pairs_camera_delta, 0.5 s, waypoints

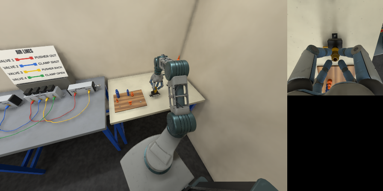R 118 -81 925, 0 67 74, -52 63 -57, 32, tips 0 -25 157, 25 0 157, 0 26 157, -26 0 157. Base. Camera 741, 0 -67 -74

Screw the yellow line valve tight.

position x=+0 y=+0 z=-1 rotation rx=-0.1 ry=+0.1 rz=+0.1 grip=-10 thumb thumb_x=+0 thumb_y=+5 thumb_z=+0 index index_x=-5 index_y=+0 index_z=+0 middle middle_x=+0 middle_y=-6 middle_z=+0 ring ring_x=+7 ring_y=+0 ring_z=+0 | base forward=+0 left=+0 turn_left=+0.0
